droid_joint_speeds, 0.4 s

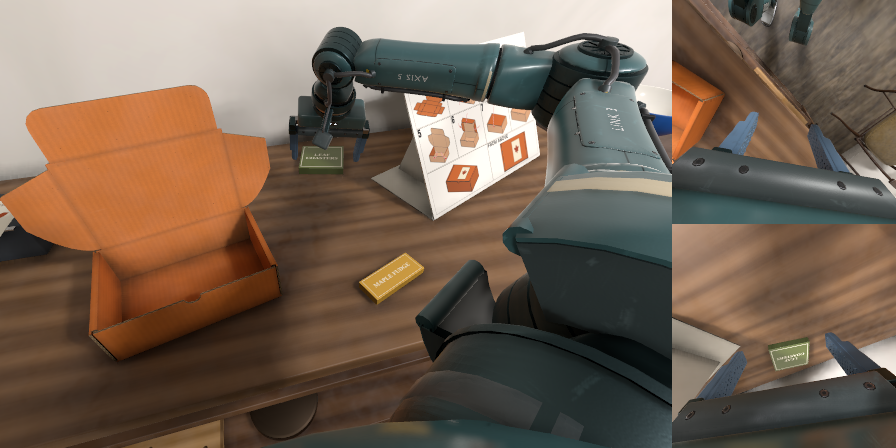R joints 106 73 -105 98 -104 76 -112, 507 -449 118, 33 -18 -93, 65 76 9, 110. L joints 94 40 -84 106 -81 97 -109, 427 146 137, -6 -2 -100, -9 100 -2, 70. Torso joints 332. Base. Head -45 42. Camera 88 -59 447, 53 -52 -67, -71 -71 0

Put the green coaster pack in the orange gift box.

[-0.25, -0.36, -0.08, -0.98, -0.03, -0.65, -0.14, 0.00, 0.00, 0.00, 0.00, 0.00, 0.00, 0.00, 0.00, 0.36, 0.002, 0.000, 0.000, 0.000, 0.00, 0.00]
